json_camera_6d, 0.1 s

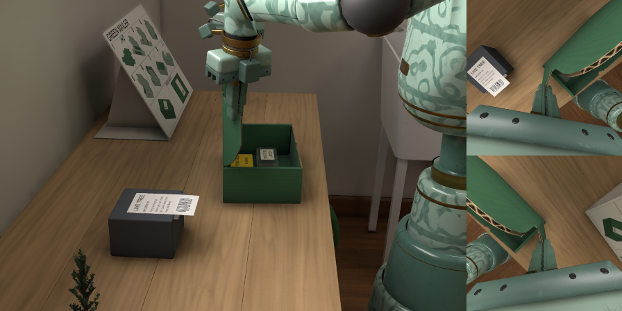R 3 -198 1491, -8 96 27, -84 -21 49, 2. L 3 -80 1210, -7 87 50, 85 -21 49, 2. Base. Camera 1391, 0 -92 -38
{"right": {"position": [0.003, -0.198, 1.491], "rotation": [-0.530, 0.187, -0.827, -0.845, -0.206, 0.494], "gripper": 0.002}, "left": {"position": [0.003, -0.080, 1.210], "rotation": [-0.528, -0.454, 0.718, 0.846, -0.210, 0.490], "gripper": 0.002}, "base": [0.000, 0.000, 0.000]}

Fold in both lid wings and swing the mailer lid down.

{"right": {"position": [0.016, -0.194, 1.483], "rotation": [-0.760, 0.092, -0.644, -0.637, -0.308, 0.707], "gripper": 0.000}, "left": {"position": [0.016, -0.082, 1.218], "rotation": [-0.761, -0.387, 0.521, 0.637, -0.290, 0.714], "gripper": 0.000}, "base": [0.000, 0.000, 0.000]}
